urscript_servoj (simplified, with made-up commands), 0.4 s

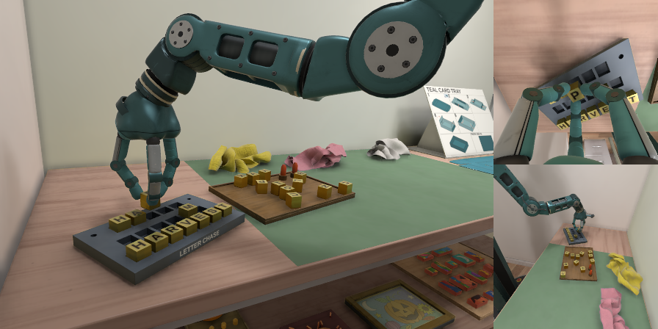R joints -17 22 77 15 -62 156, 545 166 62, 0 0 -100, -79 -62 0, 21, tips 0 -20 153, 15 8 152, -17 10 153. Torso joints 751. Camera 109 419 248, 64 -72 -26, -73 -68 6
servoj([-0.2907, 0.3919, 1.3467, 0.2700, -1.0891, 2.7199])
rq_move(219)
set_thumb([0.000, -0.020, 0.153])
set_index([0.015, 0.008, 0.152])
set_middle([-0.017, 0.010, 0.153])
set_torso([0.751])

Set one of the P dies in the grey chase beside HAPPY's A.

servoj([-0.2914, 0.3936, 1.3173, 0.2709, -1.0612, 2.7165])
rq_move(245)
set_thumb([0.000, -0.009, 0.148])
set_index([0.005, 0.003, 0.147])
set_middle([-0.005, 0.000, 0.146])
